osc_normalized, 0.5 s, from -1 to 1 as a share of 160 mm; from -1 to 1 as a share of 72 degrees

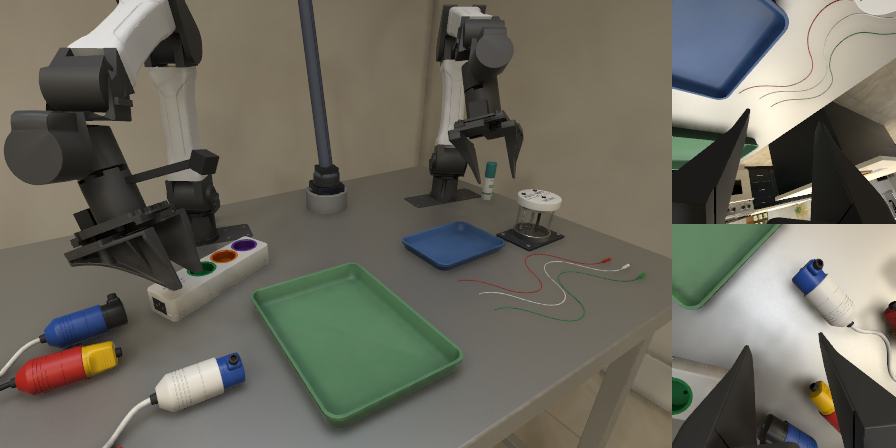R 390 -340 118, 35 23 -91, 87 -45 22, 57. L 318 206 153, 50 -12 -86, 71 62 33, 56. Camera 856 -334 386, -83 35 -43, 38 92 0

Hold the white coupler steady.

[0.413, -0.117, -0.090, -0.171, 0.049, 0.244, -0.52, -0.213, -0.683, 0.127, -0.047, -0.111, -0.128, -0.49]
